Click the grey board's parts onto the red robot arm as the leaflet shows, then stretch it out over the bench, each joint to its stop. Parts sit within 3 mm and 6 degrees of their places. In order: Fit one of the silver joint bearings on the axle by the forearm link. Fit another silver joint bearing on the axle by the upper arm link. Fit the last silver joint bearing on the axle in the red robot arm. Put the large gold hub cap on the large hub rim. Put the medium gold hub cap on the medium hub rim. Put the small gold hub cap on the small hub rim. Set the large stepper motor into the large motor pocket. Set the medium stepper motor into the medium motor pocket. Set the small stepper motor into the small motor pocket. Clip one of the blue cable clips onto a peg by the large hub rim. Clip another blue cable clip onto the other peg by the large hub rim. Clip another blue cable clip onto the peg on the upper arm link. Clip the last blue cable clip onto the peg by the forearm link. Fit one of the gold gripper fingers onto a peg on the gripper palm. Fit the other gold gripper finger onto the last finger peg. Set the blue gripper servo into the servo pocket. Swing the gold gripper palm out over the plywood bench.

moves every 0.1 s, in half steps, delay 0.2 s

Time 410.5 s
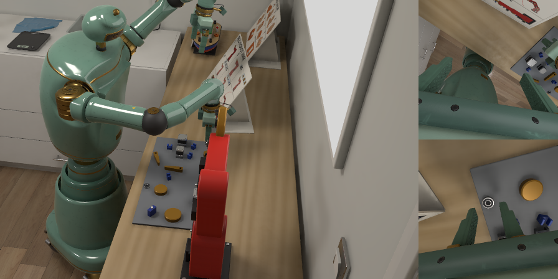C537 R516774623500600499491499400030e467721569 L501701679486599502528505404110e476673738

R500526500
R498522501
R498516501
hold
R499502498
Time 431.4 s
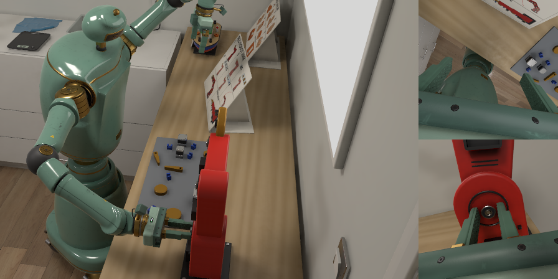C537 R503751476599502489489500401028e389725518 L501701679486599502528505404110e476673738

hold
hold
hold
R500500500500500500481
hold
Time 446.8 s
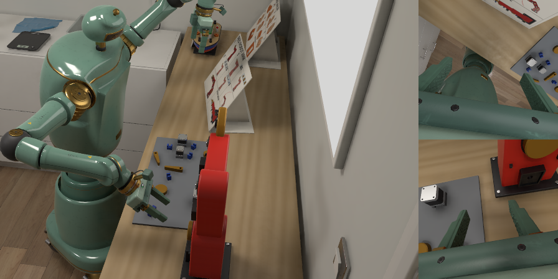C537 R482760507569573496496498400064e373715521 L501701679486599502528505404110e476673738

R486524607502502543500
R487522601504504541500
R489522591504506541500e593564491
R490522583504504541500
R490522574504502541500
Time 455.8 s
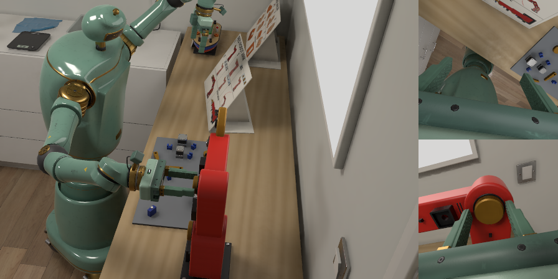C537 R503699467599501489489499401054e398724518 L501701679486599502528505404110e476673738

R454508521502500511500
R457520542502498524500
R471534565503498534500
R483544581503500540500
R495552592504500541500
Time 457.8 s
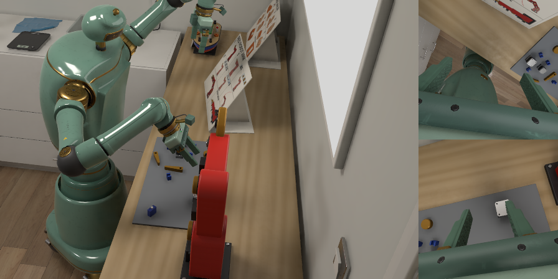C537 R506743551558581493490499401054e419727522 L501701679487599502528505404110e476673738

R521550601504500526500
R521552601504498529500
R521552601503498531500
R521554601505500533500
R518552598504500536500
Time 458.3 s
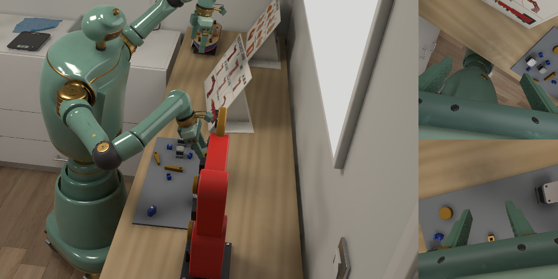C537 R512757578537593495490499400054e443728535 L501701679487599502528505404110e476673738

R516550592504500536500
R513546579505500533500
R508540559505500527500
R504526536503500519500
R500512516
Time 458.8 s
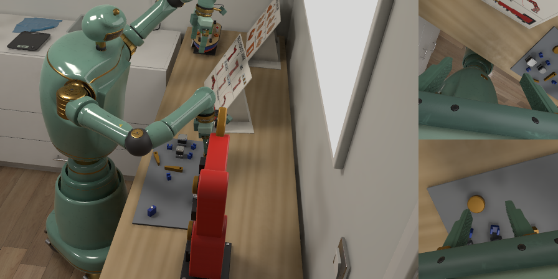C537 R516771601506600498490499401054e460729555 L501701679487599502528505404110e476673738

hold
hold
hold
hold
hold
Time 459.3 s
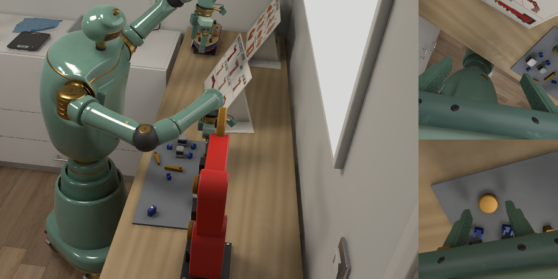C537 R517773604500600499490499401054e462729558 L501701679486599502528505404110e476673738

R499498498
hold
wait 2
R499510498500500500490
R497522500
R497528500
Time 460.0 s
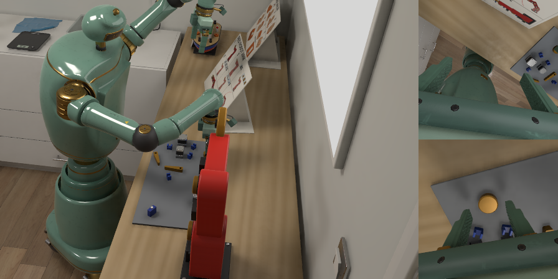C537 R517774604500600499490499401049e462729558 L501701679486599502528505404110e476673738

R500526500498498501500
R500522500
R498516501500500500500
R497508500
hold
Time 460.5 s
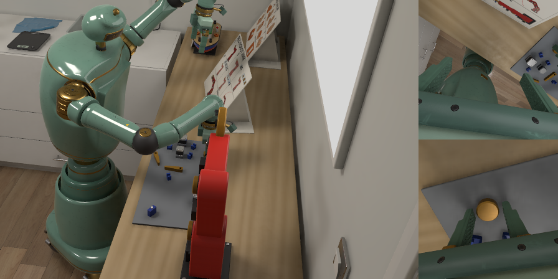C537 R516781604500600499491499400044e461733558 L501701679486599502528505404110e476673738

R500500500
hold
R500498500500500500460
R498498501500500500460
R498498501500500500466
hold
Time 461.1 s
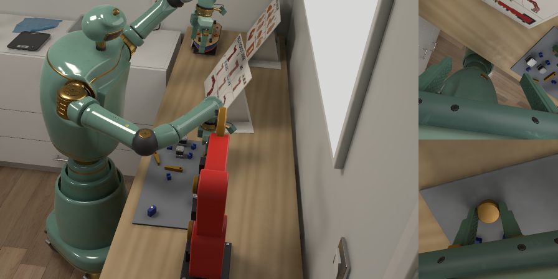C537 R516781604500600499490499400034e461733558 L501701679486599502528505404110e476673738

R499496498
R499478496499500496500
R499456493498500489500
R493436480497500479500
R486426465498500470500
R481422448497500466500
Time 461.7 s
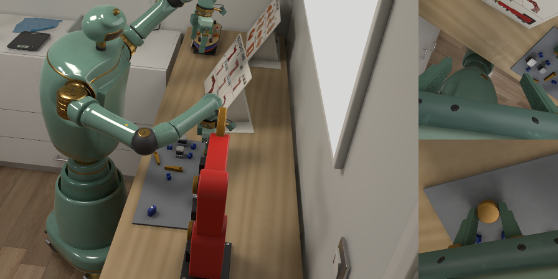C537 R516775603505600498490499400034e459730554 L501701679486599502528505404110e476673738

R478422435496500464500
R477424427496502464500
R476426423496502464500e430490434
R475428422496500464500
R475430419494500466500
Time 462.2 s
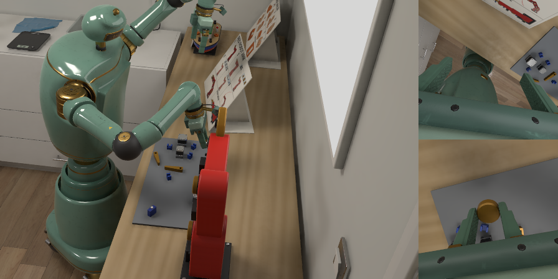C537 R512755587537593495490499401034e444724536 L501701679486599501528505404110e476673738

R476430417495500467500
R477432415497500466500
R477434415497500466500
R478434413496500464500
R481434413496500464500
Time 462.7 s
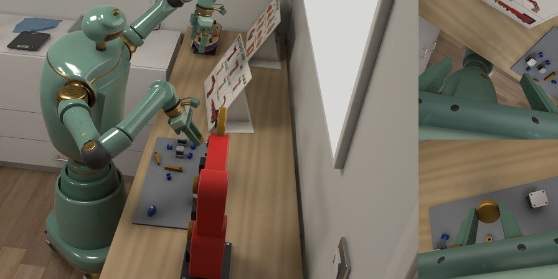C537 R506737566564577492490499401033e420724523 L501701679486599501528505404110e476673738

R481434413496500464500
R482434412496500464500
R484434411496500461500
R487436414496500461500
R491438416496500461500
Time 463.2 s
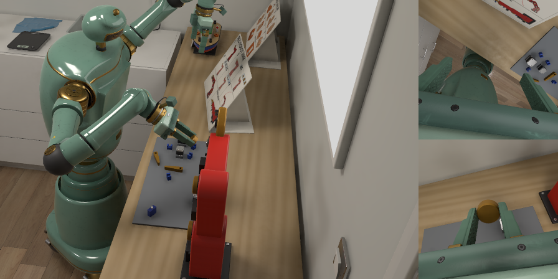C537 R501720542585552490489499401034e394723518 L501701679486599501528505404110e476673738

R496440419496500461500
R502442419497500460500
R510446426496500461500
R519454433496500464500
R529468454496500471500
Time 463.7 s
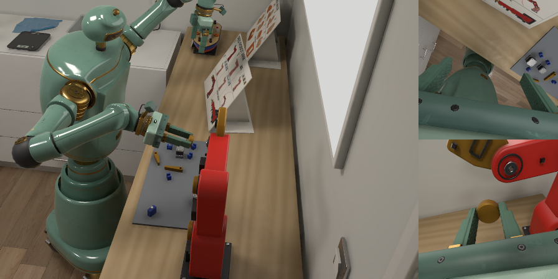C537 R500705520597521489489499401034e378718520 L501701679486599501528505404110e476673738

R532480473499500477500
R522490489500500487500
hold
hold
hold
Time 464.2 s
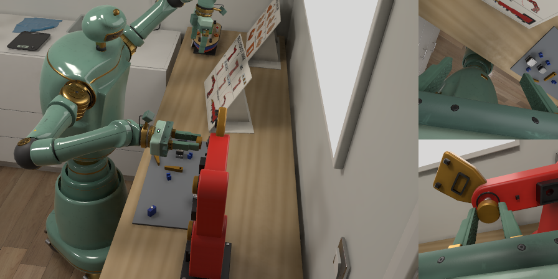C537 R506699512599501489489499401034e382720519 L501701679486599502528505404110e476673738

R506498500499500498500
R513496500500500497500
R513496500
R510498499
R507498499
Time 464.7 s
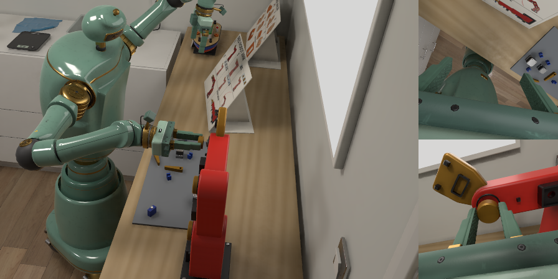C537 R508699512599500489489499401034e384721518 L501701679486599502528505404110e476673738

R506498500
R506498500
R507498499
R511498498
R516498497
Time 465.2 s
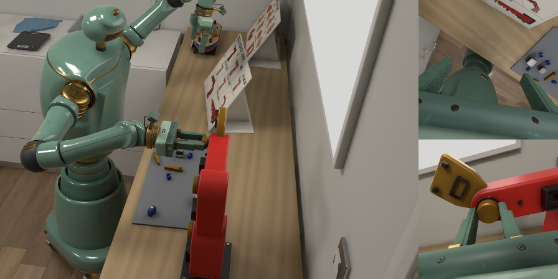C537 R510698511599500489489499401034e387722518 L501701679486599502528505404110e476673738

R517498498
R521496497
R523496496
R520496496
R513496497
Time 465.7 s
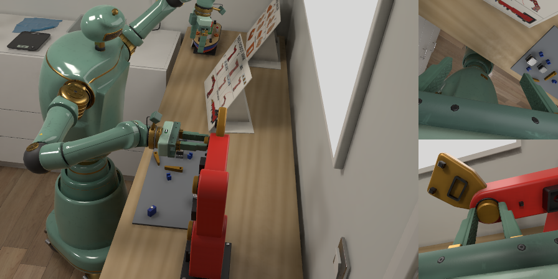C537 R511699511599501489489500401034e389723518 L500701679487599502527505404110e476673737

R504496499
R497496500
R491498502
R491498502
R493498504499500498500
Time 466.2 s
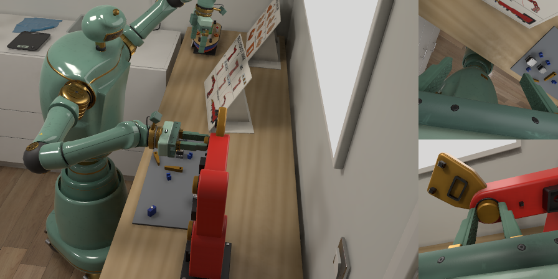C537 R511699511599501489489500401034e388722518 L501701679486599502528505404110e476673738

hold
hold
R491498502500500500522
hold
hold
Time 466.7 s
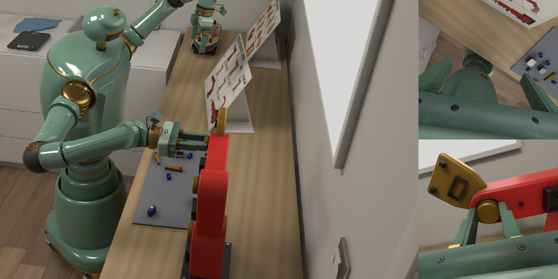C537 R511699511599500489489499401039e387722518 L502701679486599502528505404110e476673738

hold
R498500501
R481498503500500503500
R463502506500500506500
R460512508502500517500
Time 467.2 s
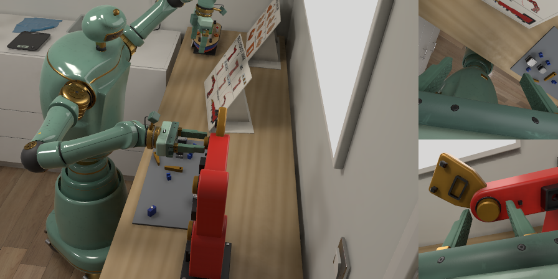C537 R510699511599500489489499401056e385721518 L501701679486599502528505404110e476673738

R467528510503500531500
R479542515504500539500
R486552520503500540500
R491560523503500540500
R494566524504500541500
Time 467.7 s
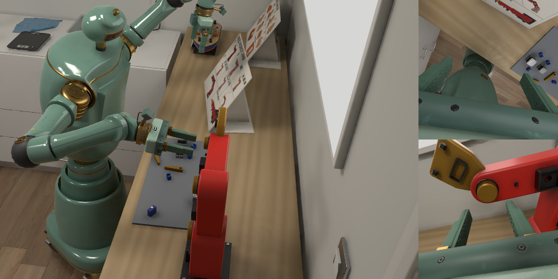C537 R501705514597523489488499401056e381719519 L501701679486599502528505404110e476673738

R495574528504500541500
R496580532504500541500
R494586539504500541500
R491590545504500541500e540512497
R489590546503500540500
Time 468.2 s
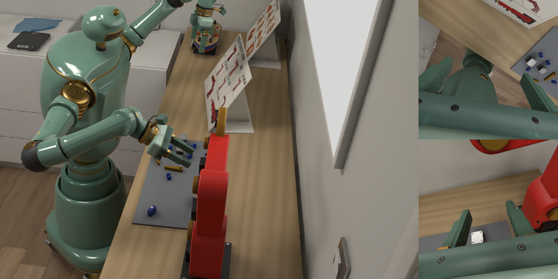C537 R500724521582556490489498401056e390723518 L501701679486599502528505404110e476673738

R488584545503500540500
R490580543504500541500
R494570539506500540500
R503562531506500540500
R511554522504502541500
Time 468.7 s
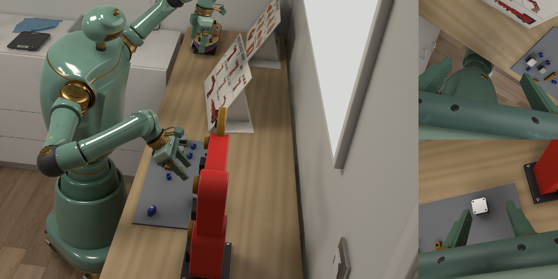C537 R498747533557582493490498401056e402727518 L501701679487599502528505404110e476673738

R519546516504500541500
R522538510504500539500
R522530507504500539500
R522524504503500540500
R521522503504500541500
